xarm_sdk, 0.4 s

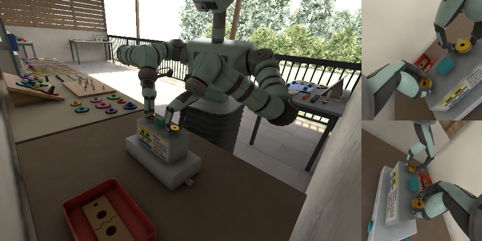R 567 24 938, 2 2 -100, 78 63 2, 20, tips 12 24 104, 20 57 105, 5 56 105. L 586 146 939, 1 -2 -100, -98 19 -2, 20, tips 12 -23 104, 21 -56 105, 6 -56 105. Base. Camera 947 408 1185, -74 -50 -44, -59 81 7
right.set_servo_cartesian([566.6, 23.6, 938.3, 178.6, -0.1, 128.9])
right.set_gripper_position(213)
right.move_thumb(12.3, 23.9, 103.8)
right.move_index(20.3, 57.2, 105.2)
right.move_middle(5.0, 56.2, 104.7)
left.set_servo_cartesian([585.6, 146.2, 939.5, -179.0, -1.1, -101.1])
left.set_gripper_position(210)
left.move_thumb(11.9, -23.5, 104.3)
left.move_index(21.0, -56.4, 105.1)
left.move_middle(5.6, -55.6, 104.6)
base.move(0.0, 0.0, 0.0)

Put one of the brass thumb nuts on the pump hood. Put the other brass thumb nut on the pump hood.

right.set_servo_cartesian([566.2, 23.3, 938.5, 178.6, -0.1, 128.9])
right.set_gripper_position(263)
right.move_thumb(13.3, 21.2, 103.9)
right.move_index(20.1, 59.3, 105.1)
right.move_middle(5.6, 57.6, 104.7)
left.set_servo_cartesian([585.4, 146.6, 939.2, -179.0, -1.0, -101.0])
left.set_gripper_position(286)
left.move_thumb(12.7, -19.8, 104.4)
left.move_index(19.9, -59.2, 105.2)
left.move_middle(4.2, -58.5, 104.8)
base.move(0.0, -0.1, 0.0)
